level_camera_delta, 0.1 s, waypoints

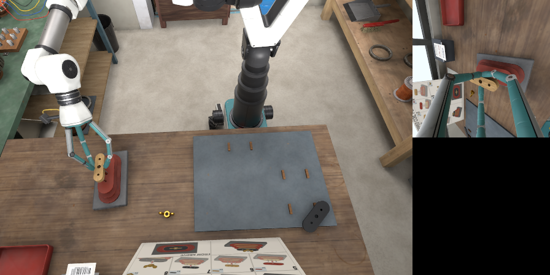R -366 701 297, 10 80 -59, 39 52 76, 16, tips 0 -3 199, 4 4 200, -31 17 199. Base. Camera 822, -3 87 49, 100 3 0

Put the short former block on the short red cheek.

R500505501498500500499t500511496i485490493m511494498 B500501500
